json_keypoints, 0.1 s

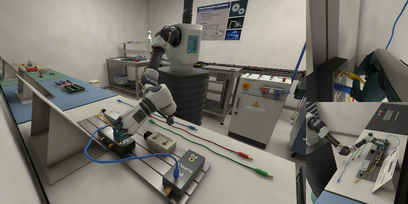R 398 -616 71, -49 -60 -63, 77 -64 1, 1, tips 17 35 107, 19 57 109, 6 45 63, -10 43 56, -22 42 51. Base. Camera 841 -698 385, -82 43 -38, 46 89 0
{"arm": {"points": [456.8, -544.4, 146.8, 389.7, -609.7, 71.0, 406.0, -623.2, 71.1], "thumb": [16.8, 34.9, 106.9], "index": [18.5, 56.6, 108.8], "middle": [6.3, 45.3, 62.6], "ring": [-10.4, 42.9, 56.2], "little": [-21.7, 42.0, 51.0]}, "base": [0.0, 0.0, 0.000]}

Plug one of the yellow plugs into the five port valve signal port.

{"arm": {"points": [457.8, -542.8, 144.2, 391.0, -608.3, 68.3, 406.5, -621.1, 68.4], "thumb": [20.9, 60.6, 88.2], "index": [24.4, 31.8, 88.2], "middle": [6.3, 45.4, 62.5], "ring": [-10.7, 43.0, 56.1], "little": [-21.2, 41.6, 51.3]}, "base": [0.1, 0.0, 0.000]}
